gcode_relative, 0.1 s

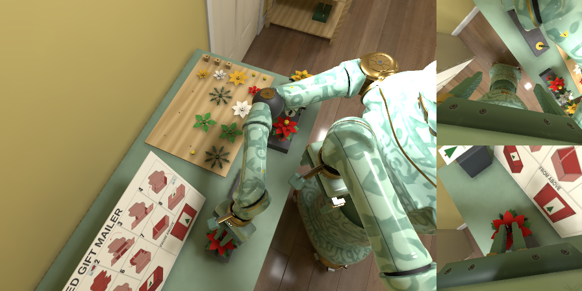R 652 62 867, 45 23 -87, 47 -88 0, 14. L 411 28 1071, 0 0 -100, 0 -100 0, 110. Base. Camera 658 184 1696, -7 -45 -89, -97 24 -4

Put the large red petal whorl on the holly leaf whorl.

T1 G91 G1 X0.0 Y0.0 Z0.0 A0.0 B0.0 C0.0 S24.5
